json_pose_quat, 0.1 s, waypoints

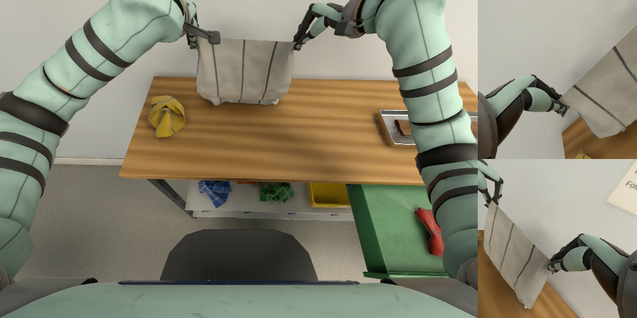R 577 -140 1095, 19 42 -89, 90 29 33, 0, tips 13 36 106, 17 43 106, 3 38 105. L 584 108 1095, 34 4 -94, -94 2 -34, 0, tips 13 -36 105, 20 -43 106, 3 -37 105. Base. Head 0 55. Camera 126 0 1355, 47 0 -88, 0 -100 0
{"right": {"position": [0.577, -0.140, 1.095], "rotation": [0.040, -0.547, -0.804, -0.232], "gripper": 0.000, "thumb": [0.013, 0.036, 0.106], "index": [0.017, 0.043, 0.106], "middle": [0.003, 0.038, 0.105]}, "left": {"position": [0.584, 0.108, 1.095], "rotation": [0.137, -0.692, 0.700, -0.107], "gripper": 0.000, "thumb": [0.013, -0.036, 0.105], "index": [0.020, -0.043, 0.106], "middle": [0.003, -0.037, 0.105]}, "base": [0.000, 0.000, 0.000], "head": [0.001, 0.959]}

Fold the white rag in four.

{"right": {"position": [0.558, -0.139, 1.078], "rotation": [0.042, -0.546, -0.804, -0.232], "thumb": [0.015, 0.059, 0.096], "index": [0.016, 0.027, 0.099], "middle": [0.004, 0.033, 0.102]}, "left": {"position": [0.564, 0.108, 1.078], "rotation": [0.130, -0.693, 0.702, -0.095], "thumb": [0.015, -0.060, 0.095], "index": [0.016, -0.028, 0.099], "middle": [0.004, -0.032, 0.101]}, "base": [0.000, 0.001, 0.000], "head": [-0.001, 0.959]}
